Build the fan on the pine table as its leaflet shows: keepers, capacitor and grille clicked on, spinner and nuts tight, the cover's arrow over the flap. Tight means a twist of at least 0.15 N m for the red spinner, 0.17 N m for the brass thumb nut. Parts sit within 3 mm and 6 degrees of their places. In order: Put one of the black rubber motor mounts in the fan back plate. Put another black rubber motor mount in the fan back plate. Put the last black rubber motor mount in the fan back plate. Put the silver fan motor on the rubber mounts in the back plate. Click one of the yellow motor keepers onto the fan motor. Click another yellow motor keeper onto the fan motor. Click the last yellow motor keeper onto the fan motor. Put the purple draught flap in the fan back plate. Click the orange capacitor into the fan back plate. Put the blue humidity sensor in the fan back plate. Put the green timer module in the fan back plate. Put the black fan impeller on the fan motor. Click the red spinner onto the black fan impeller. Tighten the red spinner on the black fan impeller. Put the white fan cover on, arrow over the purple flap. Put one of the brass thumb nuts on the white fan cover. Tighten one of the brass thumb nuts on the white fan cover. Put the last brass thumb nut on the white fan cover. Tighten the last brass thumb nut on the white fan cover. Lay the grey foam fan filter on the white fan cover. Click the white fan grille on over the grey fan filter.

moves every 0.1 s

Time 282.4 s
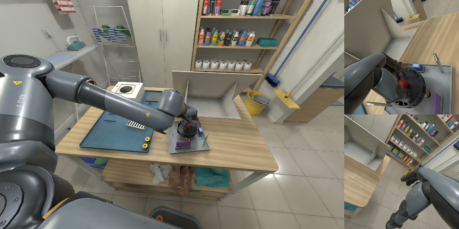C546 R623536282500600500525500597096t517487622i529606623m506607625r482607621e628560209 L519608335500600499436499423031t517477624i526430624m506430624r487460566e415536313 E515545

L501500501501447500500e538505520
L500500502500447500500
L500500502500447501500t500498500m500502500e551498516
L500501501499447501500t500495500i500504500m500505500e551498512
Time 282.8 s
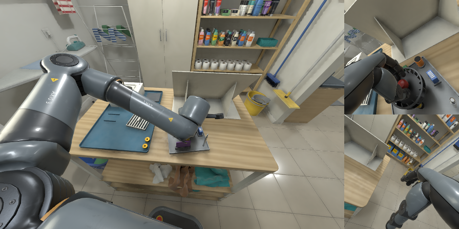C546 R623537282500600500525500597096t517487622i529606623m506607625r482607621e628560209 L519608336501600500521500402029t517476624i526430624m506431624r487460566e433537321 E515545

L500500500499449501500e546499508
L499500499499458502500t500498500m500505500e541488502
L499500500500470502500t500501500i500504500m500504500e531480498
L499500500500489501500i500504500
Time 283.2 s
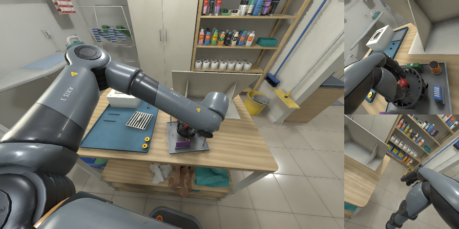C546 R623537282500600500525500597096t517487622i529606623m506607625r482607621e628560209 L519608337500600501569500427023t517474624i525435624m506436625r487460566e449533322 E515545

L500500499500508500500t500496499i500501500m500501499e498492498
L500500499500528500500t501485496i500504498m500506497r500500498
L501499499500544500500t502475492i499508497m500511495r500500497
L500499499500551500500t502479494i499507498m500510496
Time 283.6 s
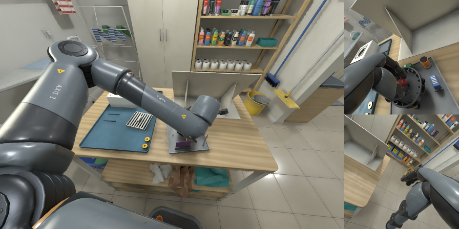C546 R623537282500600500525500597096t517487622i529606623m506607625r482607621e628560210 L519608336500600500527500404017t517470623i525438623m506436624r487460564e442531321 E515545

L500499500500552500500t502478493i499507498m500512495r500500497
L500499500501553500500t502476491i499508497m500513494r500500497
L500499500501553499500t502474490i499509497m500514494e453499482
L500499500500553499500t502475491i499508497m500513494r500500497
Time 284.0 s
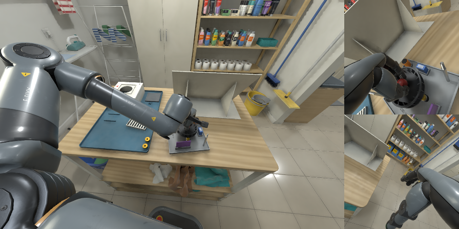C546 R623536282500600500525500597096t517487622i529606623m506607625r482607621e628560210 L520608335499600500450499413016t518470623i525439623m506436624r487460561e422530316 E515545

L500499500500553499500t501476492
L500499500500546499500t501478492i499507498m500512495r500499497e483489487
L500499501500538499500t501479492i500506498
L501499500500533499500t501480493i500505498m500511495r500499498
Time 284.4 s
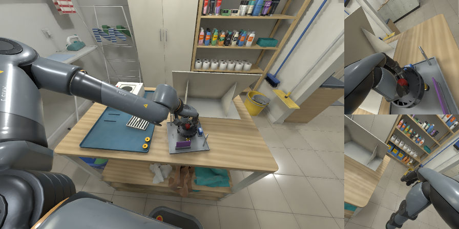C546 R623537282500600500525500597096t517487622i529606623m506607625r482607621e628560209 L519608335499600500408499462016t518470623i525438623m506436624r487459558e414527310 E515545

L501499501500531499500t500481494m500510496r500499498
L501499501500529500500t500482494r500499499
L501499501500527500500t500481494m500511496r500499499e503510506
L501499500500527500500e497528509
